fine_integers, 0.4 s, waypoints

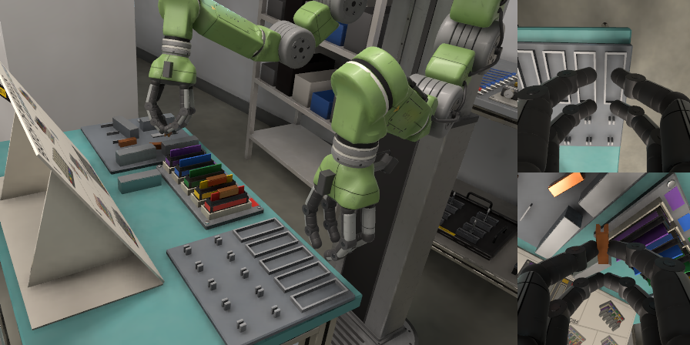R 520 -134 95, 23 26 -94, -75 66 -1, 5, tips 19 -11 146, 18 10 145, -18 5 145, -18 -5 146. L 452 327 95, 0 0 -100, 2 100 0, 13, tips 19 14 146, 18 -15 146, -18 -15 146, -18 15 146. Base. Camera 890 718 542, -51 -70 -51, -84 54 10
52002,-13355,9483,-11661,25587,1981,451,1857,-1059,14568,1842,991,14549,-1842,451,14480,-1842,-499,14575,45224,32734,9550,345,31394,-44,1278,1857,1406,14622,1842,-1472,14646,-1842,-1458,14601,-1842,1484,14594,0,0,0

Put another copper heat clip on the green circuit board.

51074,-2757,9568,-2046,27737,362,0,1857,1841,12668,1842,-3009,11549,-1842,-3349,11480,-1842,3501,11275,45264,32793,9568,339,31391,-45,1285,1858,1413,14622,1842,-1479,14641,-1842,-1525,14607,-1842,1524,14593,-13,13,0
